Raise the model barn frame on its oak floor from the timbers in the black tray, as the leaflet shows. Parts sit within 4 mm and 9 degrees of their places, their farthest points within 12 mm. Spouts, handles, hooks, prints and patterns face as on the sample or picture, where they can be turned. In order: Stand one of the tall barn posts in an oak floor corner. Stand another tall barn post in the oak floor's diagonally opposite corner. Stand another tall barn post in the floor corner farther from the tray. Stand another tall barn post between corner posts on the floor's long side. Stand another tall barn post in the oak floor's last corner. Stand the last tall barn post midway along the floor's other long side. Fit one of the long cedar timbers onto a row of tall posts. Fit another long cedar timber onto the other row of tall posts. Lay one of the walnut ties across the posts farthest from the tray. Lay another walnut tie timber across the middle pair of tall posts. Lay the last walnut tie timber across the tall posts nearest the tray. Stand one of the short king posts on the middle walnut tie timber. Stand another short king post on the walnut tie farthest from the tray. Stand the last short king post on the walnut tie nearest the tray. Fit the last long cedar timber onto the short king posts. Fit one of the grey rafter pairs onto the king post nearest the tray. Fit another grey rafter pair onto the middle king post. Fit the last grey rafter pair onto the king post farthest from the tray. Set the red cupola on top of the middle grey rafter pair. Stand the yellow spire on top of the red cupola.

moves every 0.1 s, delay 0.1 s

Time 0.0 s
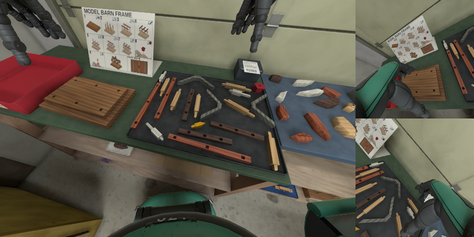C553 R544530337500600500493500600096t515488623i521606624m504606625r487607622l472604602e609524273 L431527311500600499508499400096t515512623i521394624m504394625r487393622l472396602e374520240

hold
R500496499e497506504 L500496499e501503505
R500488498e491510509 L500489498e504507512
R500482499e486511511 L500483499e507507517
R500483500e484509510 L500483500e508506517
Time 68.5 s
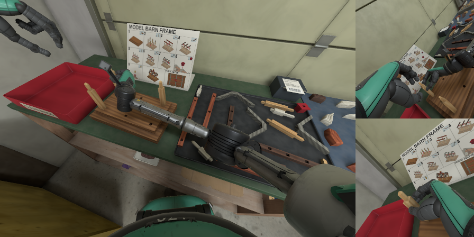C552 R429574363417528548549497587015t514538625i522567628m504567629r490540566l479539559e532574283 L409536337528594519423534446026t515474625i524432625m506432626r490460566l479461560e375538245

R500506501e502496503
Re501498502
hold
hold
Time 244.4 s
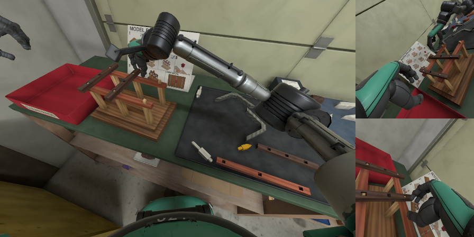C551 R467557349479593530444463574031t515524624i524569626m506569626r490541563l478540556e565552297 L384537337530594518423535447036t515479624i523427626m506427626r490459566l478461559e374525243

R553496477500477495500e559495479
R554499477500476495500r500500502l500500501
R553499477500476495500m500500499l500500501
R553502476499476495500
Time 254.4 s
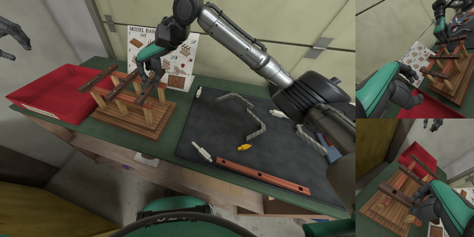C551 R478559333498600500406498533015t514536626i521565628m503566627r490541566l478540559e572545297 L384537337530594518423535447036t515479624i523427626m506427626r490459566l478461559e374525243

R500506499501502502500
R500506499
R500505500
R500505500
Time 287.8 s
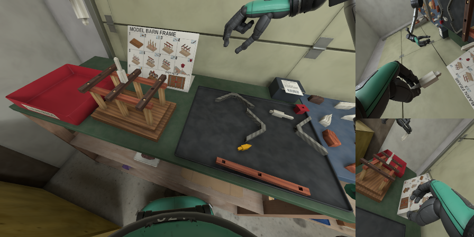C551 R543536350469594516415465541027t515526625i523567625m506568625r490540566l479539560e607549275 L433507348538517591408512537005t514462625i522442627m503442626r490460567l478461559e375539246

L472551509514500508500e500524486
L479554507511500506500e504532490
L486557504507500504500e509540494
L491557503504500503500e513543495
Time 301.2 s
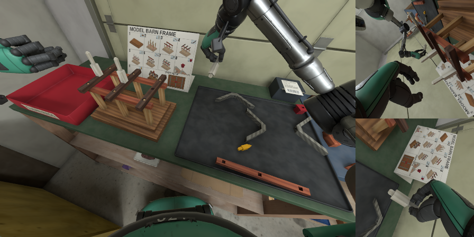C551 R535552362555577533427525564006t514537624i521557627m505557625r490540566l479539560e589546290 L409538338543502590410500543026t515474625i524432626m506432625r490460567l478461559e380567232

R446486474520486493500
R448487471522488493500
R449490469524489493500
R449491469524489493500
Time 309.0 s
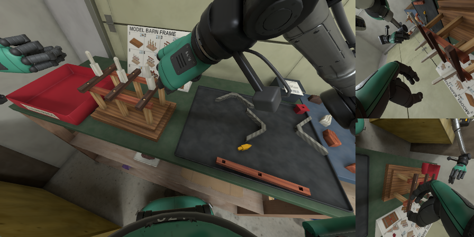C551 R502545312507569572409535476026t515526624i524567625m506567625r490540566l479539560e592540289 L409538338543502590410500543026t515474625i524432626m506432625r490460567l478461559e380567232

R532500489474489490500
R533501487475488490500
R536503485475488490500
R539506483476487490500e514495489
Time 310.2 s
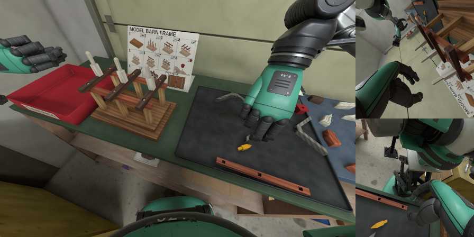C551 R550560284516599505450512414026t515526624i524567625m506567625r490540566l479539560e615538266 L409538338543502590410500543026t515474625i524432626m506432625r490460567l478461559e380568232

R530545480493492497500
R526548482494494498500
R523550484494494498500
R520551486495495499500
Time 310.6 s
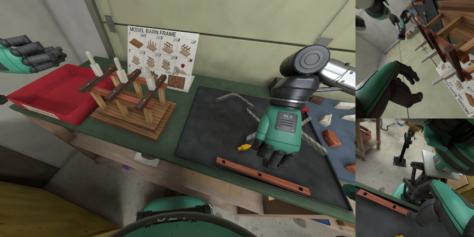C551 R562579275518598497460504409026t515526624i524567625m506567625r490540566l479539560e622537251 L409538338543502590410500543026t515474625i524432626m506432625r490460567l478461559e380568232

R515545489497496499500
R511535492498497499500
R506520495
R502508498
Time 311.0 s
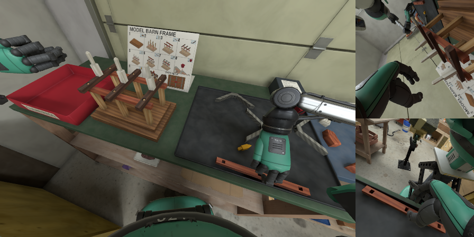C551 R568596271520598493465500406026t515526624i524567625m506567625r490540566l479539560e624537246 L409538338543502590410500543026t515474625i524432626m506432625r490460567l478461559e380568232

hold
hold
R500504501t500499500i500502500m500502500
R500509501500501501500t500497500i500504500m500504500
R499514500
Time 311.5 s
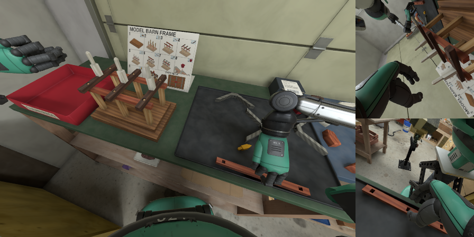C551 R568597271520598493465501406027t515526624i524567625m506567625r490540566l479539560e624538245 L409538338543502590410500543026t515474625i524432626m506432625r490460567l478461559e380568232

R499514500i500502500
R500512500
R500508501
R501504505
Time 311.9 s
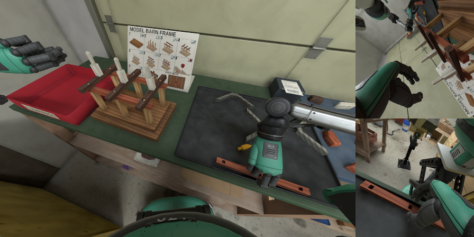C551 R568603271519598493464500407033t515523624i524571625m506571625r490540566l479539560e624539246 L409538338543502590410500543026t515474625i524432626m506432625r490460567l478461559e380568232

R503501509
R505500511
R504501510
R502504506
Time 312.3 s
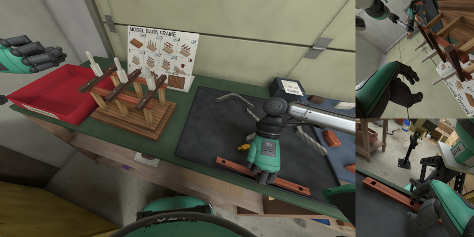C551 R569604274519598493464500407033t515523624i524571625m506571625r490540566l479539560e623540247 L409538338543502590410500543026t515474625i524432626m506432625r490460567l478461559e380568232

R500506501
R500505499
hold
hold
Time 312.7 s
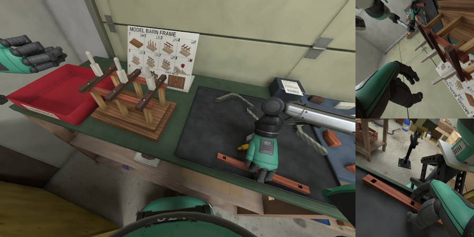C551 R570606275519598493464500407033t515523624i524571625m506571625r490540566l479539560e623542248 L409538338543502590410500543026t515474625i524432626m506432625r490460567l478461559e380568232

hold
Rt501511501i498495501m497494502
Rm497494501
Rt501512501i498495501m498493501
Rt501509500i499493500m500492499
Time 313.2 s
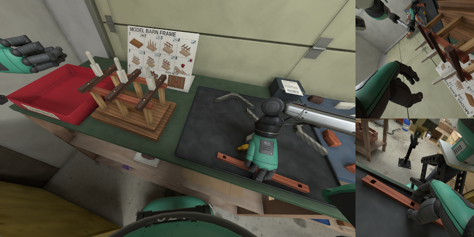C551 R570606275519598493464500407020t516532625i522567626m504566626r490540566l479539560e623542248 L409538338543502590410500543026t515474625i524432626m506432625r490460567l478461559e380568232

Rt501509499i499492499m500493499
Rt501514496i499491498m501490497
Rt500514496i499490498
Rt499515496
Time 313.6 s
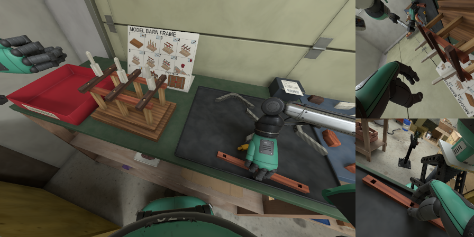C551 R570606275519598493464500407015t516533626i521564627m504563627r490540566l479539560e623542248 L409538338543502590410500543026t515474625i524432626m506432625r490460567l478461559e380568232

Rt498517495
Rt498518494
Rt497519494
hold
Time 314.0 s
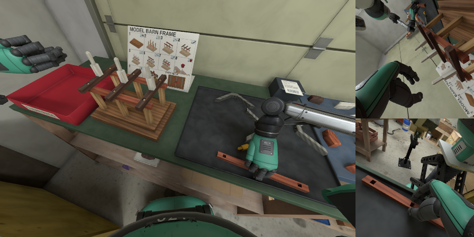C551 R570606275519598493464500407015t515533626i521564627m504563627r490540566l479539560e623542248 L409538338543502590410500543026t515474625i524432626m506432625r490460567l478461559e380568232

hold
hold
R500493500
R500485500
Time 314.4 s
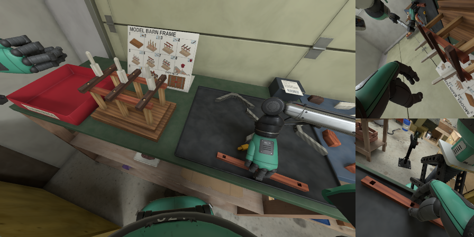C551 R570605275519598493464500407015t514534626i521564627m504563627r490540566l479539560e623542248 L409538338543502590410500543026t515474625i524432626m506432625r490460567l478461559e380568232

R500476500500501500500
R497472502500503500500
R485470508500511500500
R472472516500520500500e495502515
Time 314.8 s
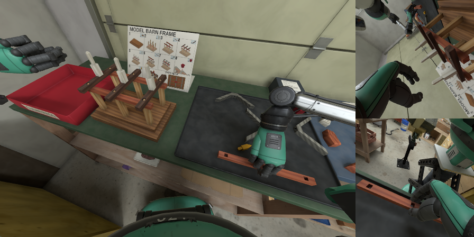C551 R569596276519598492461500408015t513534626i521563627m504564627r490540566l479539560e623539247 L409538338543502590410500543026t515474625i524432626m506432625r490460567l478461559e380568232

R463474522500527500500
R460474524500530500500
R459475523500531500500
R460474523500531500500
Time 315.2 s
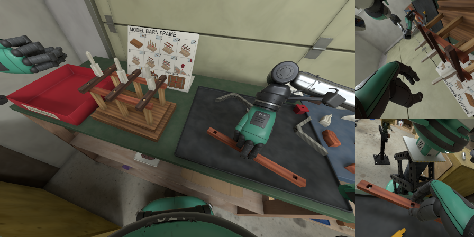C551 R554585285515598486430501429015t512534626i521563627m504564627r490540566l479539560e621541254 L409539338543502590410500543026t515474625i524432626m506432625r490460567l478461559e380568232

R460474523500531501500
R460473523500531501500
R459471523500531500500
R459470524500531500500
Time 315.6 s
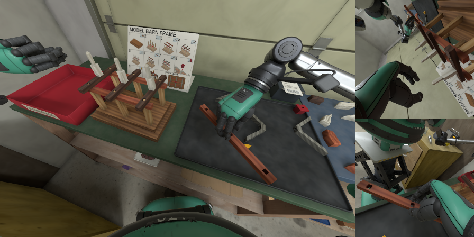C551 R537574294508598480407500464015t512534626i521563627m504564627r490540566l479539560e617543261 L409538338543502590410500543026t515474625i524432626m506432625r490460567l478461559e380568232

R459468524501531500500e488495521
R459467523501531500500e487492522
R459466523501531501500e483490524
R459466523501531501500e481489525
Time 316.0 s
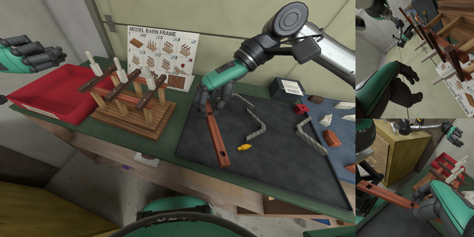C551 R520561303499598479400501507015t512534626i521563627m504564627r490540566l479539560e612541270 L409538338543502590410500543026t515474625i524432626m506432625r490460567l478461559e380567232

R459467523501531500500
R459470523501531500500
R459473523501531500500
R459475522501531500500
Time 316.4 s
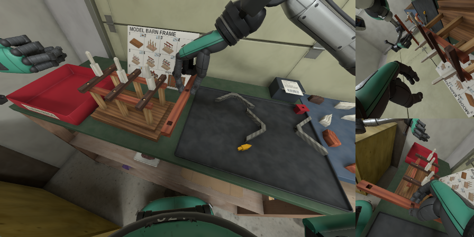C551 R504548313491598481412501548015t512534626i521563627m504564627r490540566l479539560e603536281 L409538338543502590410500543026t515474625i524432626m506432625r490460567l478461559e380567232

R459477522501531500500
R459479523501531500500
R458481523501532500500
R458482523501532500500e453470517
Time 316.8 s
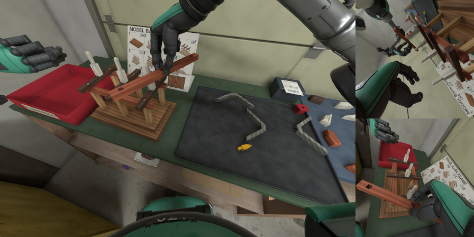C551 R487539322484598486440501580015t512534626i521563627m504564627r490540566l479539560e588527292 L409538338543502590410500543026t515474625i524432626m506432625r490460567l478461559e380567232

R458484522502531500500
R459486522502531500500
R459489522501531500500
R459492522501531500500
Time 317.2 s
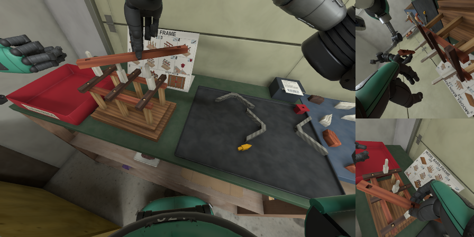C551 R470532331480598495479501598015t512534626i521563627m504564627r490540566l479539560e568516298 L409538338543502590410500543026t515474625i524432626m506432625r490460567l478461559e380567232

R458497522501531500500
R459502521501531499500e434481487
R466506518501526499500e443482483
R476507514502519500500e457486484
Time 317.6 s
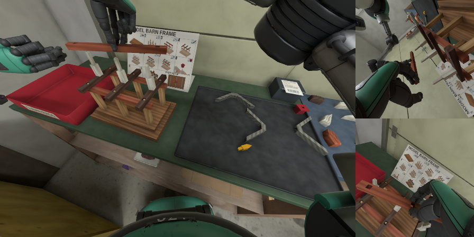C551 R453532340480598503521501598015t512534626i521563627m504564627r490540566l479539560e541508296 L409538338543502590410500543026t515474625i524432626m506432625r490460567l478461559e380568232

R488505508502510500500
hold
hold
R501500500
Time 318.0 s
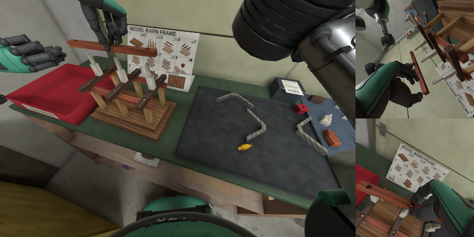C551 R449533343481598507533500594015t512534626i521563627m504564627r490540566l479539560e530504292 L409538338543502590410500543026t515474625i524432626m506432625r490460567l478461559e380567232

hold
hold
hold
R500500500
hold
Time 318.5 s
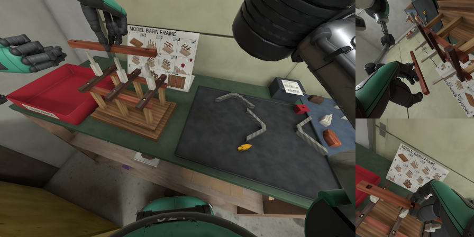C551 R449533343481598507533500594015t512534626i521563627m504564627r490540566l479539560e530504292 L409538338543502590410500543026t515474625i524432626m506432625r490460567l478461559e380567232

R500500499
hold
hold
R500501500500502501500
R499503501500504501500e498499498
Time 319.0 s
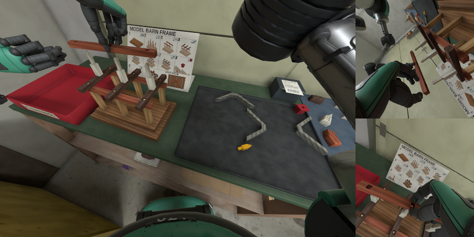C551 R449533343481598507533500594015t512534626i521563627m504564627r490540566l479539560e530505292 L409538338543502590410500543026t515474625i524432626m506432625r490460567l478461559e380567232

R499505501501506502500e497495497
R498504500501506502500e496496497
R499504500501505502500e497497498
R499503500500504501500
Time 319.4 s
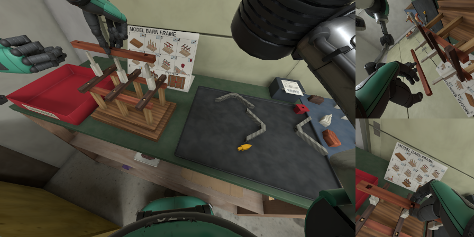C551 R448536344479597509540500591015t512534626i521563627m504564627r490540566l479539560e529504291 L409538338543502590410500543026t515474625i524432626m506432625r490460567l478461559e380567232

R500502500501504501500
R500502500501502502500
R501502500
R501502500500500502500
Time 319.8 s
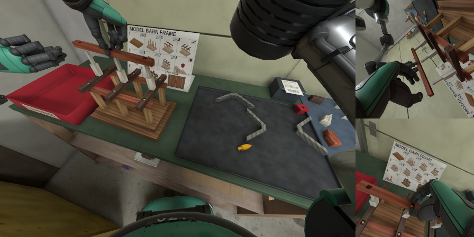C551 R448537344477597511544500590015t512534626i521563627m504564627r490540566l479539560e528503291 L409538338543502590410500543026t515474625i524432626m506432625r490460567l478461559e381567232

R502501499
R503501498
R504500498
R505500498500501500500
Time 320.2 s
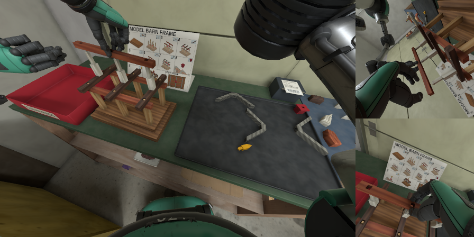C551 R448538343476596511544500590015t512534626i521563627m504564627r490540566l479539560e530504291 L409538338543502590410500543026t515474625i524432626m506432625r490460567l478461559e380567232

hold
R501500499500500498500
R499501500
R499502500499500498500
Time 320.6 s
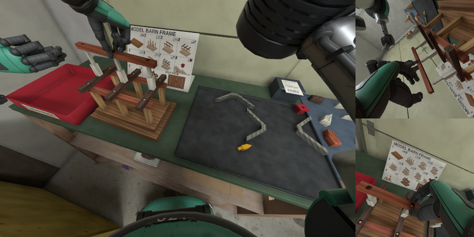C551 R449538343477597512545500589015t512534626i521563627m504564627r490540566l479539560e531504292 L409538338543502590410500543026t515474625i524432626m506432625r490460567l478461559e380567232

R499502500499500498500
R500503500499500498500
R500503500499500498500
R500503500
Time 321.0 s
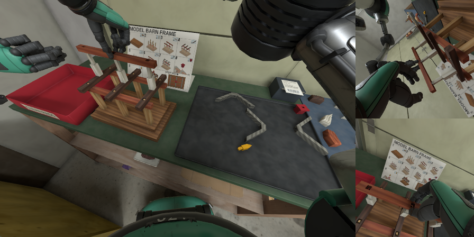C551 R449539343480597510545500590015t512534626i521563627m504564627r490540566l479539560e529504291 L409538338543502590410500543026t515474625i524432626m506432625r490460567l478461559e380567232

R500502500500500499500
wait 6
R501499500
hold
hold
hold
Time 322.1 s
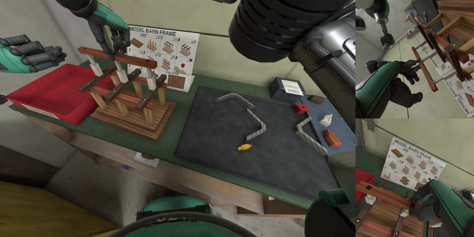C551 R449540343481598510545500590015t512534626i521563627m504564627r490540566l479539560e528505291 L409538338543502590410500543026t515474625i524432626m506432625r490460567l478461559e380567232

R501501499
R500503500
R500505500
R500506500
R500506500
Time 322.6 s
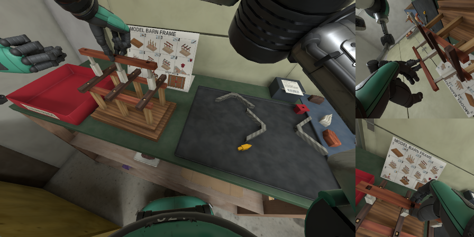C551 R449541343481598510545500589015t512534626i521563627m504564627r490540566l479539560e528505291 L409538338543502590410500543026t515474625i524432626m506432625r490460567l478461559e380567232

R500506500
R500505500
R500505500
R500506500
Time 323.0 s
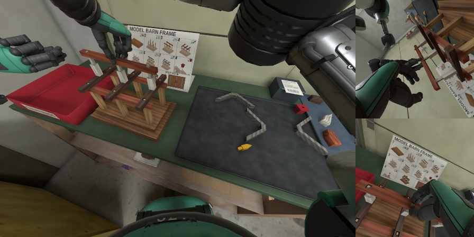C551 R449543344481598510545500589015t512534626i521563627m504564627r490540566l479539560e529506292 L409538338543502590410500543026t515474625i524432626m506432625r490460567l478461559e380567232

R500507500
R499507500
R498507500
R498508501
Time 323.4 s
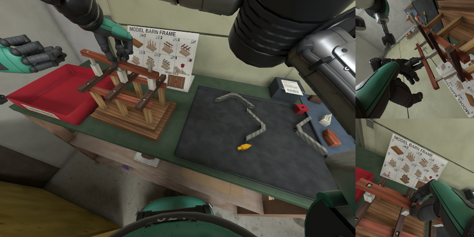C551 R449545344481598510545500589015t510534626i521563627m504565627r490540566l479539560e529507293 L409538338543502590410500543026t515474625i524432626m506432625r490460567l478461559e380567232

R498509501
R498510500
R498510500
R498510500t502508498
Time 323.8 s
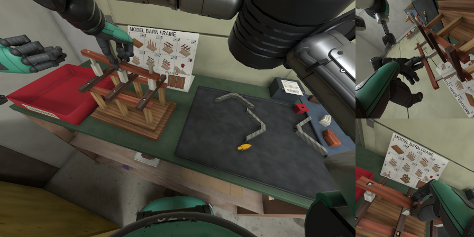C551 R449547344481598510545499589015t510534625i521563627m504565627r490540566l479539560e529508293 L409538338543502590410500543026t515474625i524432626m506432625r490460567l478461559e380567232

R499510500t504512496
R499509500t505513496
R499506500t505517495
Rt505516495i500496499m500497499
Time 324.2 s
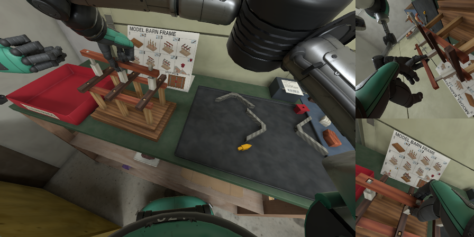C551 R449550343481598510545499590007t512537624i521559626m505558625r490540566l479539560e529509293 L409538338543502590410500543026t515474625i524432626m506432625r490460567l478461559e380567232

Rt506519494
hold
hold
Rt501498500 L491496500
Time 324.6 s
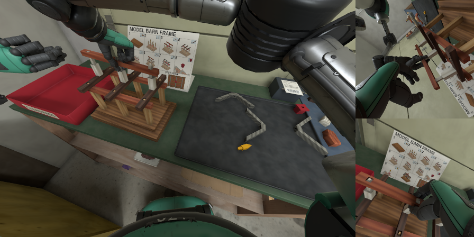C551 R449550343481598510545499590005t514541624i521561627m504559625r490540566l479539560e529510294 L409538338543502590410500543026t515474625i524432626m506432625r490460567l478461559e380567232

L481491499e500497507
Rt501497500 L469489499e501497511
L462491498
Rt501503500i500497499m500500501 L457495497
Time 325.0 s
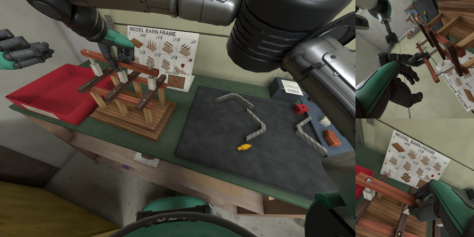C551 R449551344481598510545499589006t514536624i521559626m504557624r490540566l479539560e529509293 L400535337543502590410500543026t515474625i524432626m506432625r490460567l478461559e380566234

Rt501507499 L458500497
L468508499
Rt500505499 L479511500
Rt501506498 L490509500
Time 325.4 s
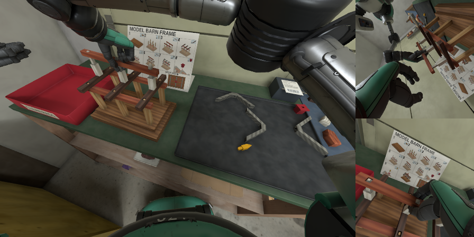C551 R449550344481598510545499589006t514538625i521559626m504557625r490540566l479539560e529510294 L385536336543501590410500543026t515474625i524432626m506432625r490460567l478461559e379562238

Rt501508498i500496499m500499500
Rt501509497
Rt501510497
Rt502512496
Rt502512496
hold
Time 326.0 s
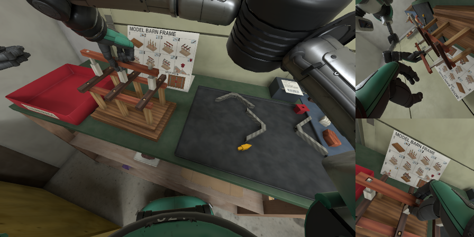C551 R449550343481598510545499590005t514539625i522560626m504557625r490540566l479539560e529509294 L384538336543502590410500543026t515474625i524432626m506432625r490460567l478461559e379562239

L499501501
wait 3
R500500500t500501500i500498500m500499500
R500500499t500499500i500499500m500499500
Ri500501500m500501500
R500499499t500499500i500502500m500502500
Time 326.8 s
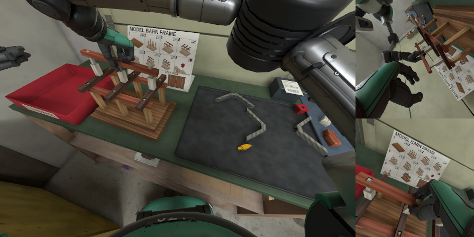C551 R449550343481598510545499590007t514537625i522560627m504557625r490540566l479539560e529509293 L383538337543502590410500543026t515474625i524432626m506432625r490460567l478461559e379562239

Rt500498500m500503500
Rt500497500i499503500m500504500
Rt500490500i500506499m500510500
R501499500t501486500i501511499m501515501
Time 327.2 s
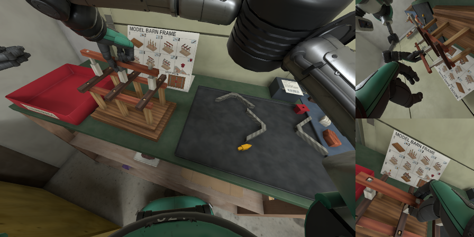C551 R449550343481598510545500590012t514535625i521563627m504561625r490540566l479539560e529509293 L383538337543502590410500543026t515474625i524432626m506432625r490460567l478461559e380562239

R501494500t501485500i502512499m501515501e500494498
R500486500m502508500
R500478499i501503500m501502500
R500473499501500499500
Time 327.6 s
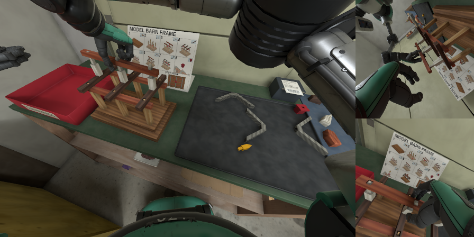C551 R449547343481598510545500589041t515520625i523575626m506576625r490540566l479539560e529508293 L383538337543502590410500543026t515474625i524432626m506432625r490460567l478461559e379562239

R498473500503497497500
R495475501505493495500
R491485502508487492500
R489493503512482489500
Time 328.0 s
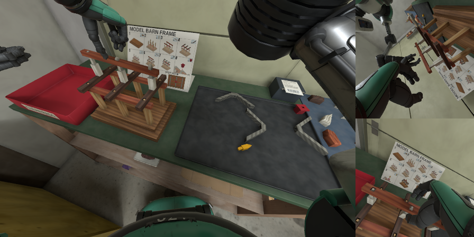C551 R448536344485598514539493592042t515519625i524575626m506576625r490540566l479539560e527504290 L383538337543502590410500543026t515474625i524432626m506432625r490460567l478461559e380562239

R487501503514480487500
R488502503514480487500e500501501
R490504502511483489500e502505503
R493505501508488492500e503507504
